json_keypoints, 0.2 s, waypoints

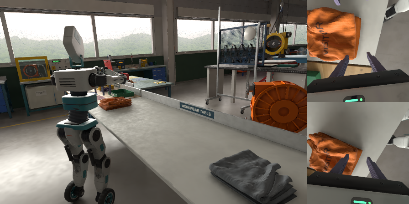R 485 39 997, 5 7 -100, -93 38 -2, 72. L 562 204 998, 5 7 -100, -93 37 -2, 72. Base. Camera -1231 -1234 1417, 89 38 -25, 38 -92 -5
{"right": {"points": [478.5, 30.4, 1116.9, 527.3, 21.7, 998.3, 442.1, 56.2, 996.4]}, "left": {"points": [556.9, 195.2, 1117.9, 519.8, 220.7, 997.5, 605.1, 186.7, 999.1]}, "base": [0.0, 0.0, 0.000]}

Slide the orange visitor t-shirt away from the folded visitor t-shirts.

{"right": {"points": [489.4, 40.5, 1111.9, 536.4, 27.6, 992.4, 452.3, 71.5, 992.3]}, "left": {"points": [571.9, 206.0, 1111.8, 534.8, 237.9, 992.2, 619.6, 193.3, 992.4]}}
